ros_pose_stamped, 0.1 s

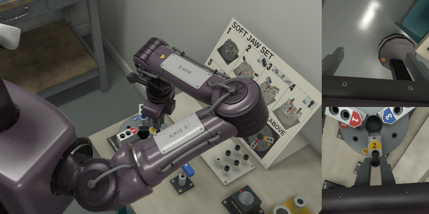R 417 -144 1032, 0 -1 -100, 100 5 0, 16. L 495 346 1214, 0 0 -100, 0 -100 0, 110. Base. Camera -191 -500 1973, 55 31 -78, 51 -86 1
right_pose: {position: {x: 0.4168, y: -0.1443, z: 1.0324}, orientation: {x: 0.690, y: 0.724, z: -0.003, w: 0.001}}
right_gripper: {position: 0.0156}
left_pose: {position: {x: 0.4950, y: 0.3465, z: 1.2138}, orientation: {x: 1.000, y: 0.000, z: -0.001, w: 0.001}}
left_gripper: {position: 0.1100}
base: {forward: 0.0000, left: 0.0000, turn_left: 0.000}

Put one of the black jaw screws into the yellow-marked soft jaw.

right_pose: {position: {x: 0.4173, y: -0.1443, z: 1.0199}, orientation: {x: 0.690, y: 0.724, z: -0.001, w: 0.001}}
right_gripper: {position: 0.0000}
left_pose: {position: {x: 0.4952, y: 0.3465, z: 1.2137}, orientation: {x: 1.000, y: 0.000, z: -0.001, w: 0.001}}
